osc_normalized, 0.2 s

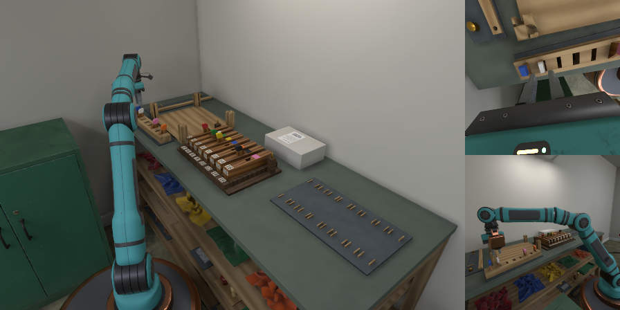R 389 815 992, 0 0 -100, 11 -99 0, 24. Base. Camera -12 -847 1610, 45 73 -51, 85 -53 -1

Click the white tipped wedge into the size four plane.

[0.001, 0.007, -0.124, 0.000, 0.000, 0.000, 0.56, 0.000, 0.000, 0.000]
